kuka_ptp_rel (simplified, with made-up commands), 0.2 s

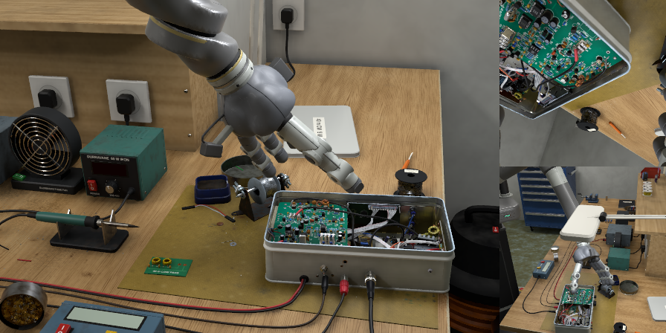R joints -48 56 -23 91 -44 18 -21, 726 268 117, 57 -15 -81, 3 99 -17, 152, tips 0 -93 176, 30 89 179, 0 90 178, -30 90 178. Torso joints 836. Camera 234 -411 533, 45 78 -45, 86 -51 -3

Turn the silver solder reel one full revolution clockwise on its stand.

PTP_REL {A1 -3.60, A2 -3.77, A3 -1.70, A4 4.90, A5 -0.27, A6 0.00, A7 1.50}
SET_index({index_x 0.0, index_y 1.5, index_z -0.2})
